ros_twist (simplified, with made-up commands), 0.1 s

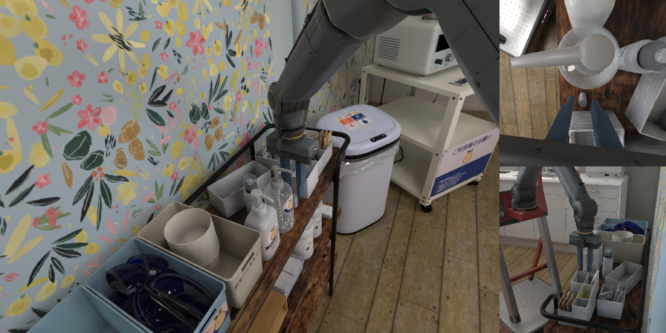R 714 -127 790, 0 1 -100, 94 35 0, 31. Camera 226 210 1297, 75 -33 -57, -49 -86 -14

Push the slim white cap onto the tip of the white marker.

twist: {linear: {x: 0.001, y: -0.001, z: -0.082}, angular: {x: 0.00, y: 0.00, z: 0.00}}
gripper: {position: 0.031}
